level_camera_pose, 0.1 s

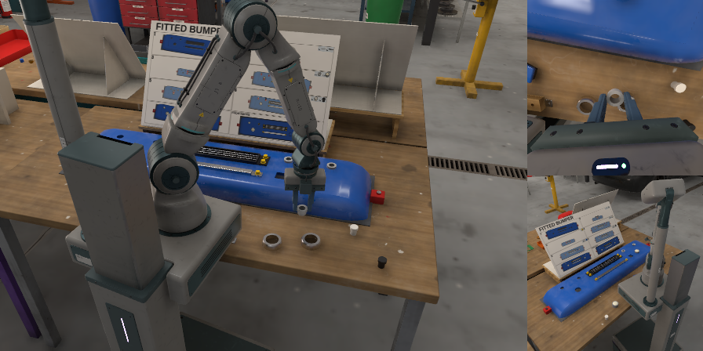R 114 800 988, -1 100 0, 100 1 0, 31. Base. Camera 890, 0 57 82, 100 0 0
R529700497499600500600501500031 B500500500

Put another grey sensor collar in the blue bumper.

R518698506497600500600502500021
